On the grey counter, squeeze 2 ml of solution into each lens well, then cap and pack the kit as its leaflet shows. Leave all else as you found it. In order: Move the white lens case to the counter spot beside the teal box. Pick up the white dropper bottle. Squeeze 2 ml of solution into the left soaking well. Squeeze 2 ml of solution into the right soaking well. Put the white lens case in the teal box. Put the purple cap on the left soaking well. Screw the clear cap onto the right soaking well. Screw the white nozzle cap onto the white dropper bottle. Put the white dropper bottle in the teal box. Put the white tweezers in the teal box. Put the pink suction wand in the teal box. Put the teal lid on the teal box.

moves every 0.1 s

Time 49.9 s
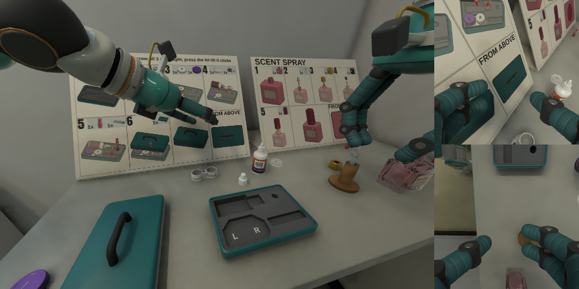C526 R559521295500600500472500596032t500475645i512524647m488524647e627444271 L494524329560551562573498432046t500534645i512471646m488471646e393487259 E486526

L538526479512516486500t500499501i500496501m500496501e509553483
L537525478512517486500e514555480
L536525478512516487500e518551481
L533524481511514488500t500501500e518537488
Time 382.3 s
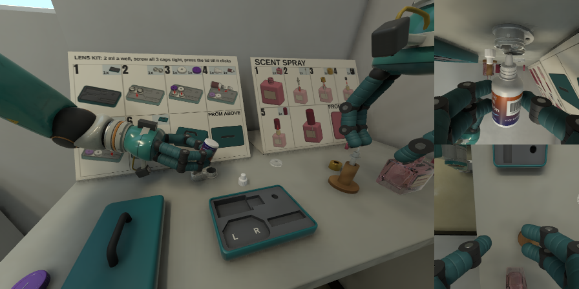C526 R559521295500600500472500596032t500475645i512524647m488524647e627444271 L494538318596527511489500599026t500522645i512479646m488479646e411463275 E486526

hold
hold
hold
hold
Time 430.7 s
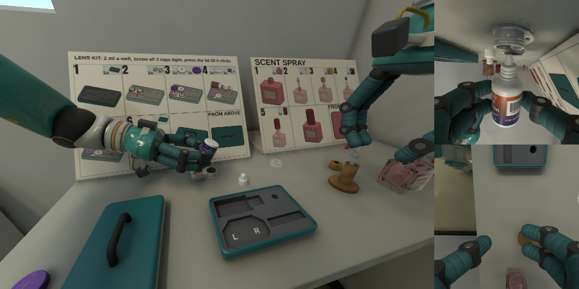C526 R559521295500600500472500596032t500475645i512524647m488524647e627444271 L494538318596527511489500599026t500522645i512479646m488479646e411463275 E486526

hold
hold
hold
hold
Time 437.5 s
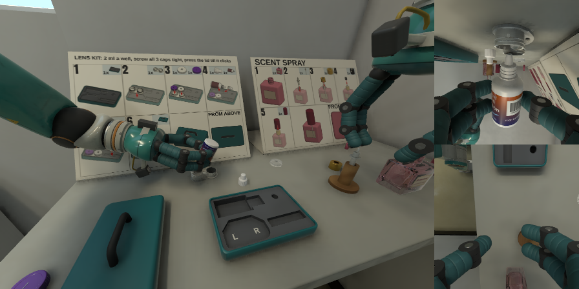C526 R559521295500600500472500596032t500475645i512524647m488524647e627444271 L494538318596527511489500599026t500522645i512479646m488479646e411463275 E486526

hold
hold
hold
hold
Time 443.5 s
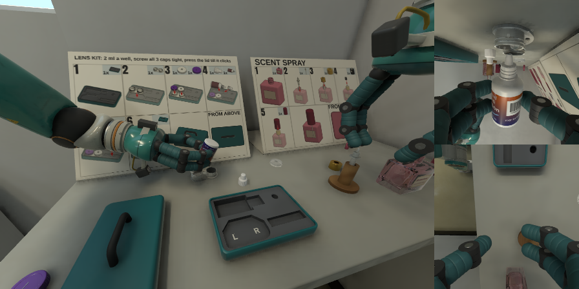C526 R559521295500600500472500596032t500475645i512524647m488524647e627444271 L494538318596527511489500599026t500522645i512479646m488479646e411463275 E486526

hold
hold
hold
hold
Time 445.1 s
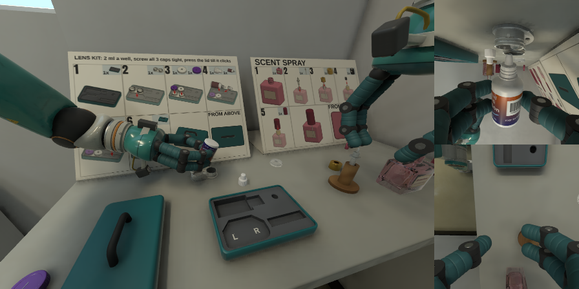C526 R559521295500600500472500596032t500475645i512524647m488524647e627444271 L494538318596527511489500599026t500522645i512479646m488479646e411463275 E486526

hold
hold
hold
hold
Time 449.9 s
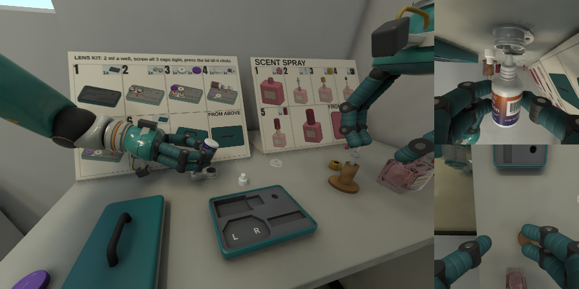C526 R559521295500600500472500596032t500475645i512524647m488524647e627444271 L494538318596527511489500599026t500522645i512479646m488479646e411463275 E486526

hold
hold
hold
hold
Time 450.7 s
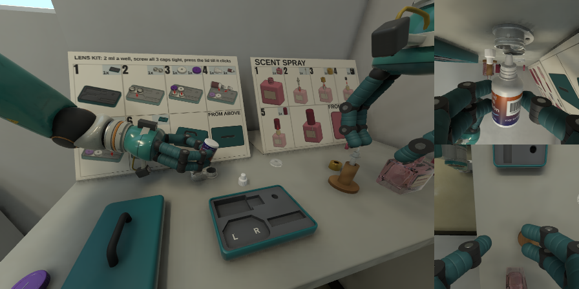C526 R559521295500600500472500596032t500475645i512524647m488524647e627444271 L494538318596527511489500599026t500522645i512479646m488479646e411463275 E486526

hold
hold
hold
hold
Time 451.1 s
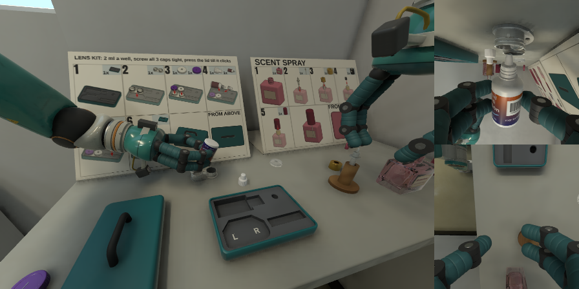C526 R559521295500600500472500596032t500475645i512524647m488524647e627444271 L494538318596527511489500599026t500522645i512479646m488479646e411463275 E486526

hold
hold
hold
hold
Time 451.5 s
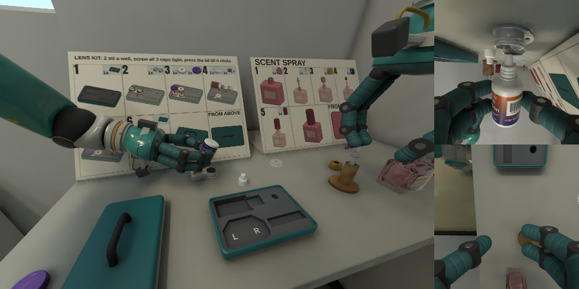C526 R559521295500600500472500596032t500475645i512524647m488524647e627444271 L494538318596527511489500599026t500522645i512479646m488479646e411463275 E486526

hold
hold
hold
hold
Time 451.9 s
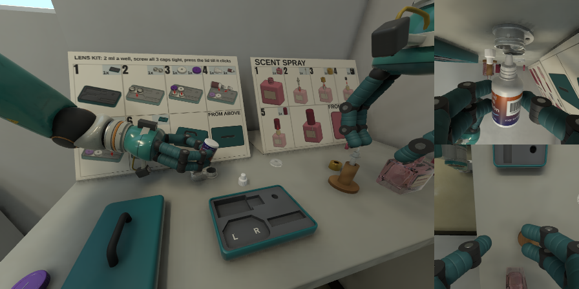C526 R559521295500600500472500596032t500475645i512524647m488524647e627444271 L494538318596527511489500599026t500522645i512479646m488479646e411463275 E486526

hold
hold
hold
hold
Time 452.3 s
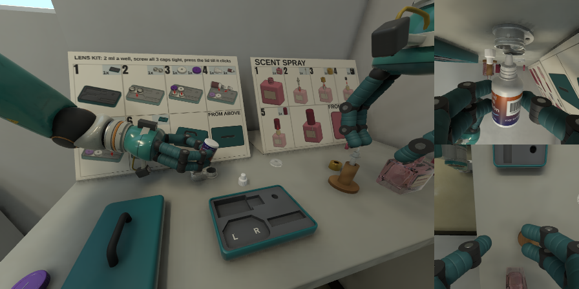C526 R559521295500600500472500596032t500475645i512524647m488524647e627444271 L494538318596527511489500599026t500522645i512479646m488479646e411463275 E486526

hold
hold
hold
hold
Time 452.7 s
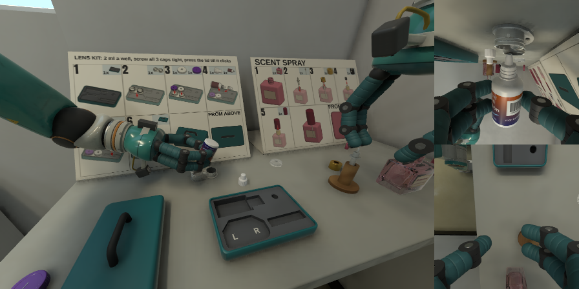C526 R559521295500600500472500596032t500475645i512524647m488524647e627444271 L494538318596527511489500599026t500522645i512479646m488479646e411463275 E486526

hold
hold
hold
hold
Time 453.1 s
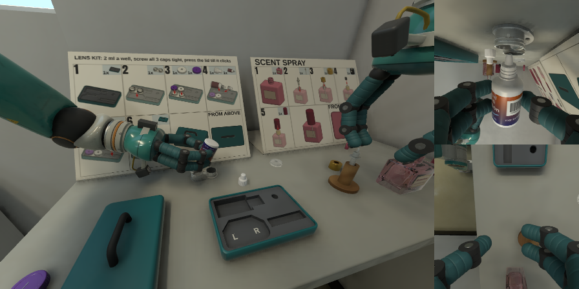C526 R559521295500600500472500596032t500475645i512524647m488524647e627444271 L494538318596527511489500599026t500522645i512479646m488479646e411463275 E486526

hold
hold
hold
hold
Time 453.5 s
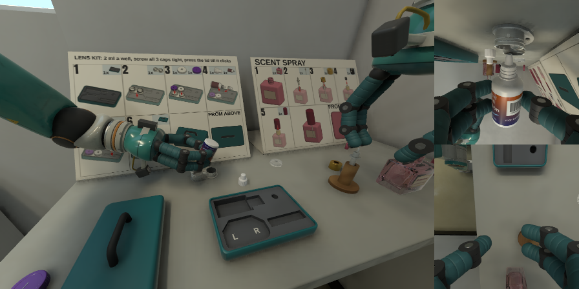C526 R559521295500600500472500596032t500475645i512524647m488524647e627444271 L494538318596527511489500599026t500522645i512479646m488479646e411463275 E486526

hold
hold
hold
hold
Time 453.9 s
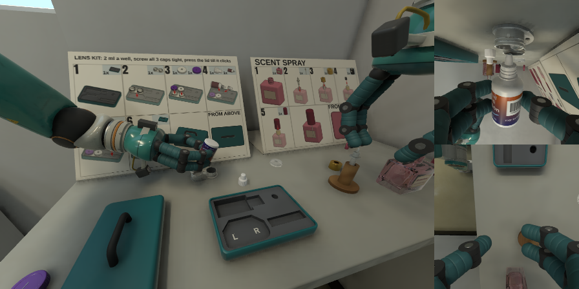C526 R559521295500600500472500596032t500475645i512524647m488524647e627444271 L494538318596527511489500599026t500522645i512479646m488479646e411463275 E486526

hold
hold
hold
hold
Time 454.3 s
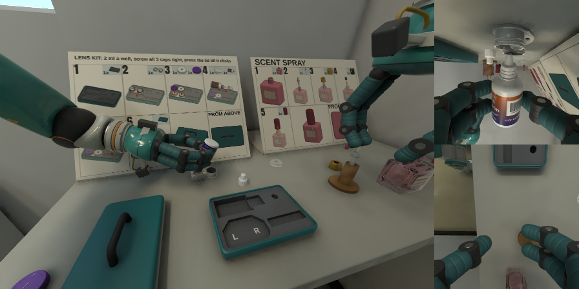C526 R559521295500600500472500596032t500475645i512524647m488524647e627444271 L494538318596527511489500599026t500522645i512479646m488479646e411463275 E486526

hold
hold
hold
hold
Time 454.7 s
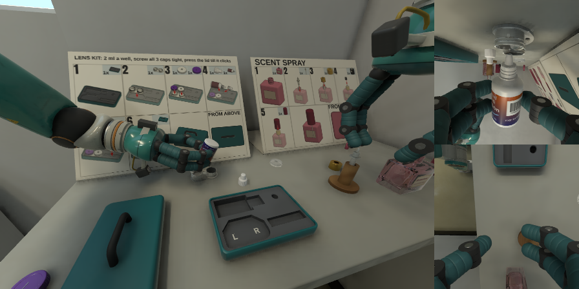C526 R559521295500600500472500596032t500475645i512524647m488524647e627444271 L494538318596527511489500599026t500522645i512479646m488479646e411463275 E486526

hold
hold
hold
hold
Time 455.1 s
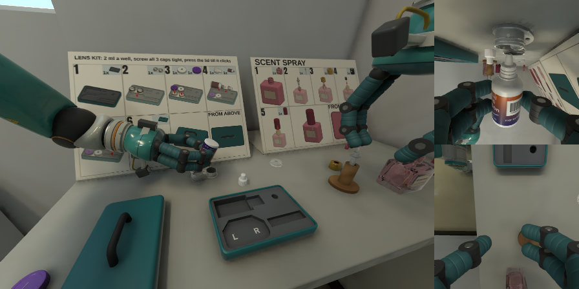C526 R559521295500600500472500596032t500475645i512524647m488524647e627444271 L494538318596527511489500599026t500522645i512479646m488479646e411463275 E486526

hold
hold
hold
hold
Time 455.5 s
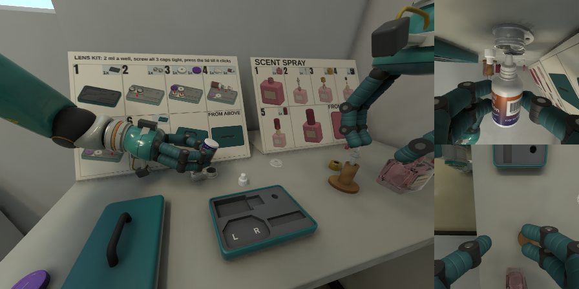C526 R559521295500600500472500596032t500475645i512524647m488524647e627444271 L494538318596527511489500599026t500522645i512479646m488479646e411463275 E486526

hold
hold
hold
hold
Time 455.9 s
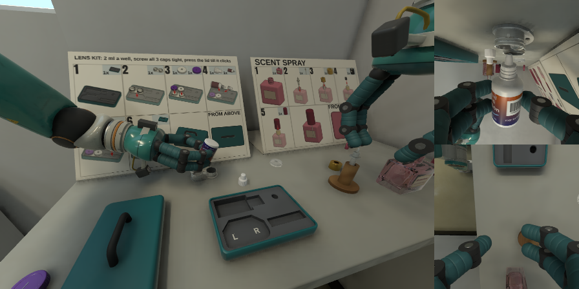C526 R559521295500600500472500596032t500475645i512524647m488524647e627444271 L494538318596527511489500599026t500522645i512479646m488479646e411463275 E486526

hold
hold
hold
hold
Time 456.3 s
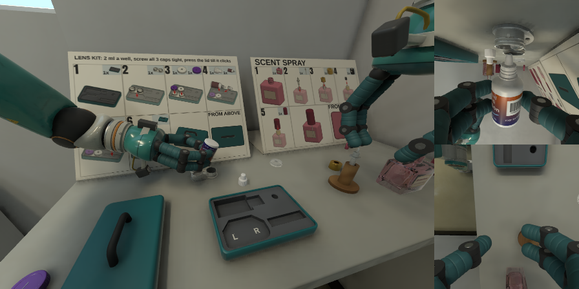C526 R559521295500600500472500596032t500475645i512524647m488524647e627444271 L494538318596527511489500599026t500522645i512479646m488479646e411463275 E486526

hold
hold
hold
hold
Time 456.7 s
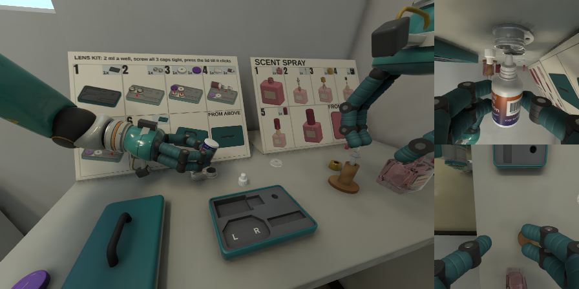C526 R559521295500600500472500596032t500475645i512524647m488524647e627444271 L494538318596527511489500599026t500522645i512479646m488479646e411463275 E486526

hold
hold
hold
hold
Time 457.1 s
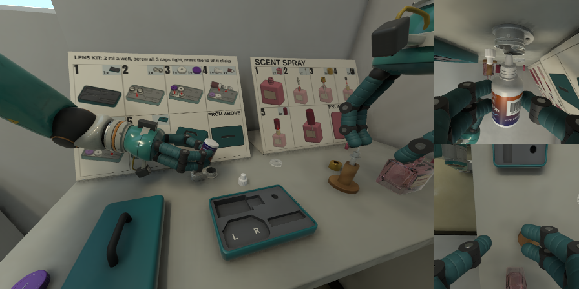C526 R559521295500600500472500596032t500475645i512524647m488524647e627444271 L494538318596527511489500599026t500522645i512479646m488479646e411463275 E486526

hold
hold
hold
hold
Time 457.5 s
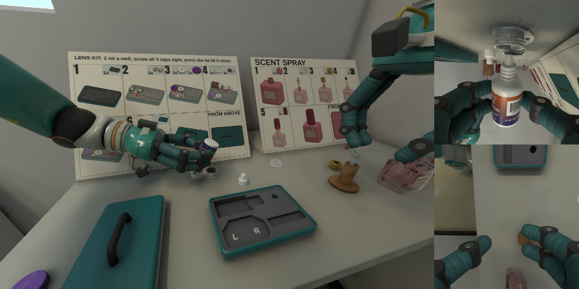C526 R559521295500600500472500596032t500475645i512524647m488524647e627444271 L494538318596527511489500599026t500522645i512479646m488479646e411463275 E486526

hold
hold
hold
hold
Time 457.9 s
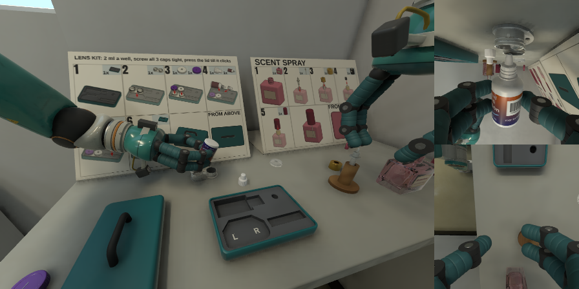C526 R559521295500600500472500596032t500475645i512524647m488524647e627444271 L494538318596527511489500599026t500522645i512479646m488479646e411463275 E486526

hold
hold
hold
hold
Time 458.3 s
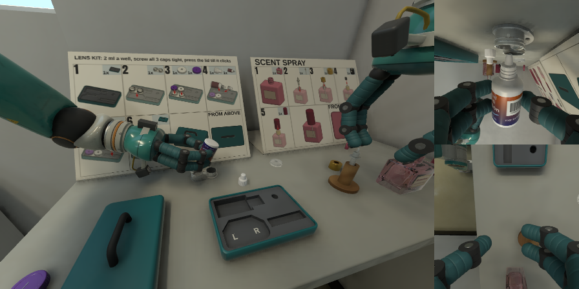C526 R559521295500600500472500596032t500475645i512524647m488524647e627444271 L494538318596527511489500599026t500522645i512479646m488479646e411463275 E486526

hold
hold
hold
hold
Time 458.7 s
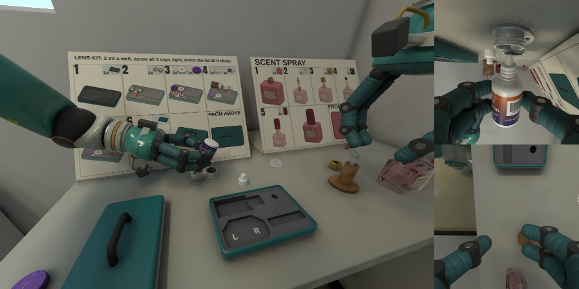C526 R559521295500600500472500596032t500475645i512524647m488524647e627444271 L494538318596527511489500599026t500522645i512479646m488479646e411463275 E486526

hold
hold
hold
hold
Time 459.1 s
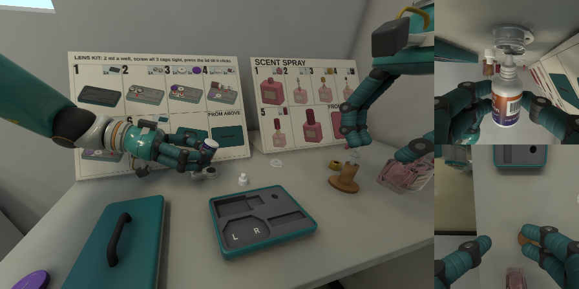C526 R559521295500600500472500596032t500475645i512524647m488524647e627444271 L494538318596527511489500599026t500522645i512479646m488479646e411463275 E486526

hold
hold
hold
hold
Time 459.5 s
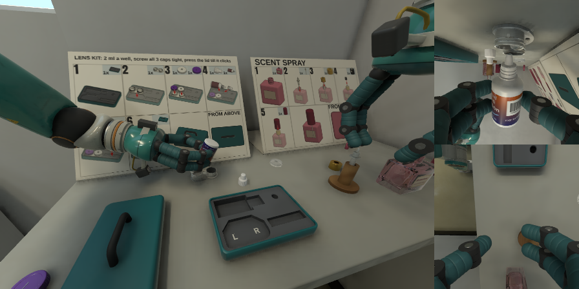C526 R559521295500600500472500596032t500475645i512524647m488524647e627444271 L494538318596527511489500599026t500522645i512479646m488479646e411463275 E486526

hold
hold
hold
hold
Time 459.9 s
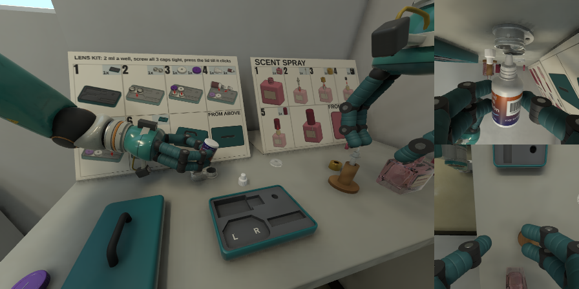C526 R559521295500600500472500596032t500475645i512524647m488524647e627444271 L494538318596527511489500599026t500522645i512479646m488479646e411463275 E486526

hold
hold
hold
hold
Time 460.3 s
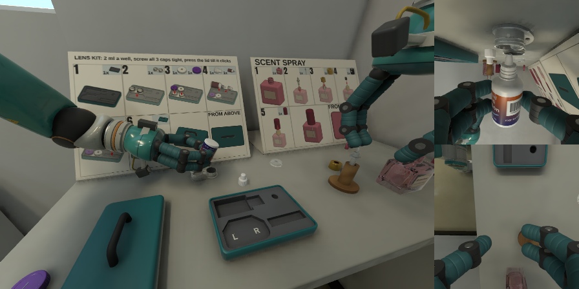C526 R559521295500600500472500596032t500475645i512524647m488524647e627444271 L494538318596527511489500599026t500522645i512479646m488479646e411463275 E486526

hold
hold
hold
hold
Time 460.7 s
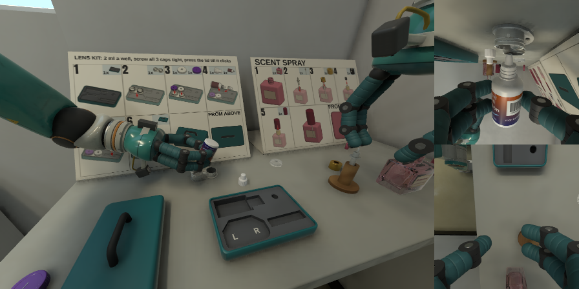C526 R559521295500600500472500596032t500475645i512524647m488524647e627444271 L494538318596527511489500599026t500522645i512479646m488479646e411463275 E486526

hold
hold
hold
hold
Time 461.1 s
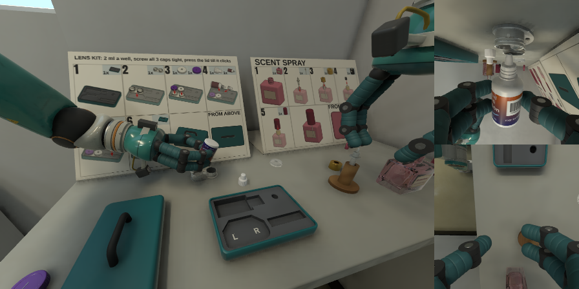C526 R559521295500600500472500596032t500475645i512524647m488524647e627444271 L494538318596527511489500599026t500522645i512479646m488479646e411463275 E486526

hold
hold
hold
hold
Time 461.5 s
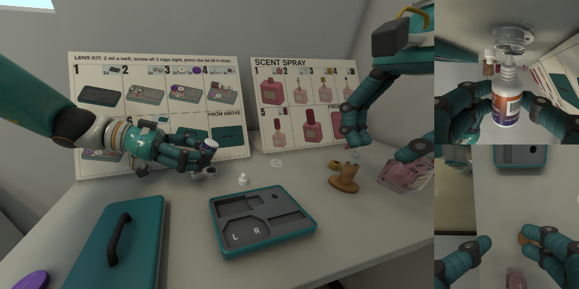C526 R559521295500600500472500596032t500475645i512524647m488524647e627444271 L494538318596527511489500599026t500522645i512479646m488479646e411463275 E486526

hold
hold
hold
hold
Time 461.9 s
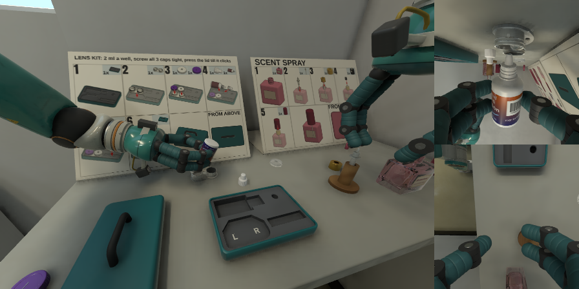C526 R559521295500600500472500596032t500475645i512524647m488524647e627444271 L494538318596527511489500599026t500522645i512479646m488479646e411463275 E486526

hold
hold
hold
hold
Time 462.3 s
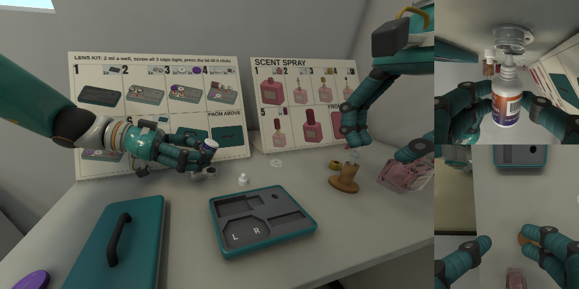C526 R559521295500600500472500596032t500475645i512524647m488524647e627444271 L494538318596527511489500599026t500522645i512479646m488479646e411463275 E486526

hold
hold
hold
hold
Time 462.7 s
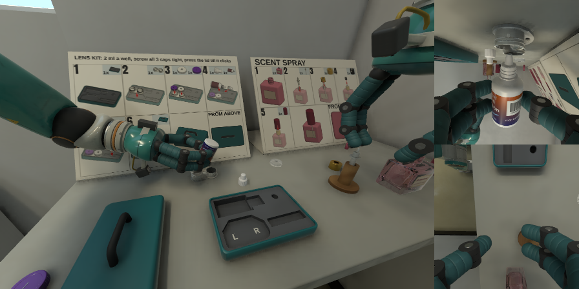C526 R559521295500600500472500596032t500475645i512524647m488524647e627444271 L494538318596527511489500599026t500522645i512479646m488479646e411463275 E486526

hold
hold
hold
hold
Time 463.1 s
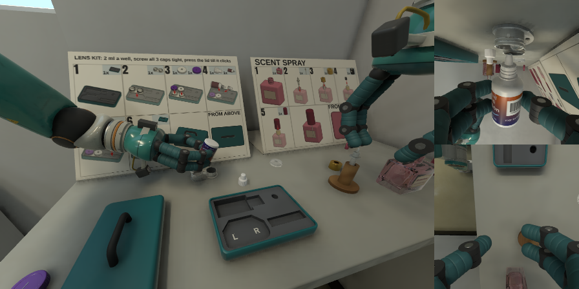C526 R559521295500600500472500596032t500475645i512524647m488524647e627444271 L494538318596527511489500599026t500522645i512479646m488479646e411463275 E486526

hold
hold
hold
hold
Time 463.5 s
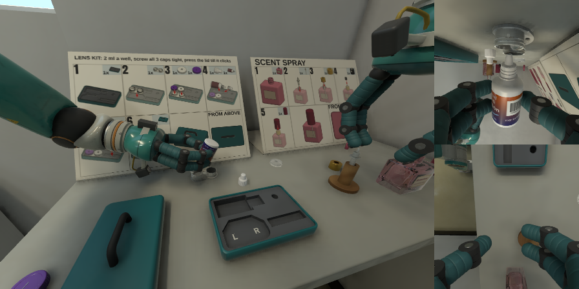C526 R559521295500600500472500596032t500475645i512524647m488524647e627444271 L494538318596527511489500599026t500522645i512479646m488479646e411463275 E486526

hold
hold
hold
hold
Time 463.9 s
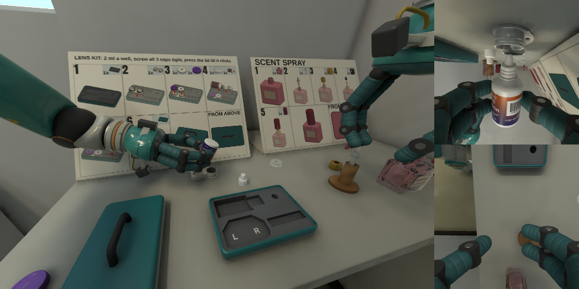C526 R559521295500600500472500596032t500475645i512524647m488524647e627444271 L494538318596527511489500599026t500522645i512479646m488479646e411463275 E486526

hold
hold
hold
hold
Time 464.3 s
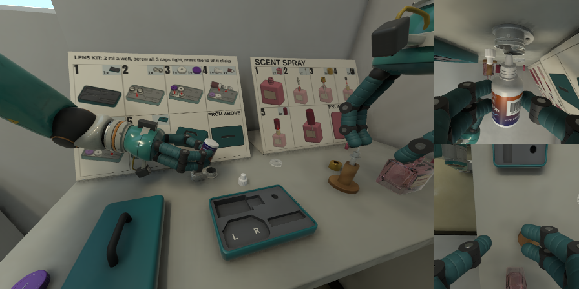C526 R559521295500600500472500596032t500475645i512524647m488524647e627444271 L494538318596527511489500599026t500522645i512479646m488479646e411463275 E486526

hold
hold
hold
hold
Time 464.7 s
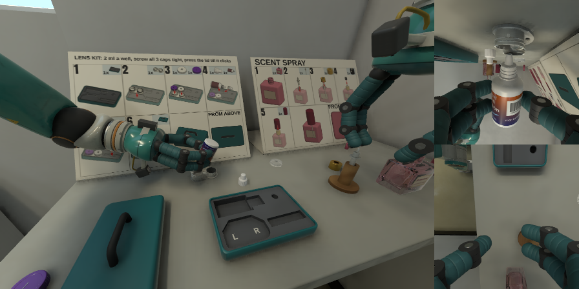C526 R559521295500600500472500596032t500475645i512524647m488524647e627444271 L494538318596527511489500599026t500522645i512479646m488479646e411463275 E486526

hold
hold
hold
hold
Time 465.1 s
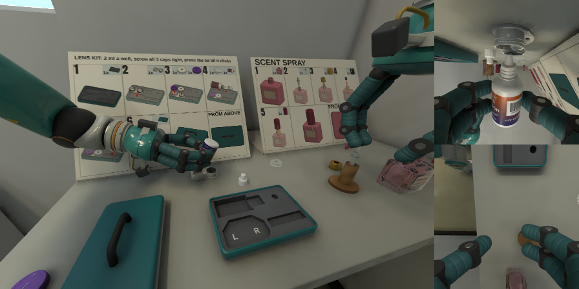C526 R559521295500600500472500596032t500475645i512524647m488524647e627444271 L494538318596527511489500599026t500522645i512479646m488479646e411463275 E486526

hold
hold
hold
hold
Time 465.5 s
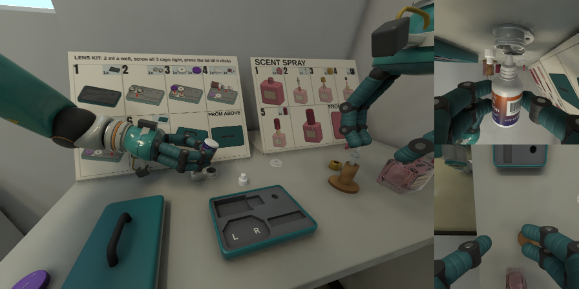C526 R559521295500600500472500596032t500475645i512524647m488524647e627444271 L494538318596527511489500599026t500522645i512479646m488479646e411463275 E486526

hold
hold
hold
hold
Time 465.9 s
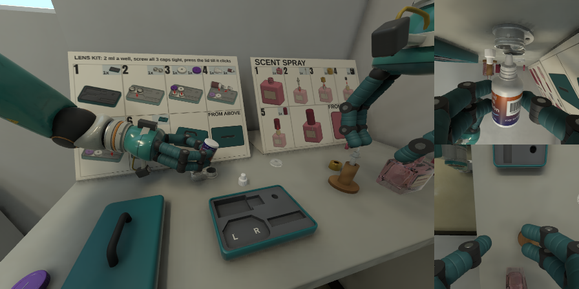C526 R559521295500600500472500596032t500475645i512524647m488524647e627444271 L494538318596527511489500599026t500522645i512479646m488479646e411463275 E486526

hold
hold
Li500511496m500509497
hold
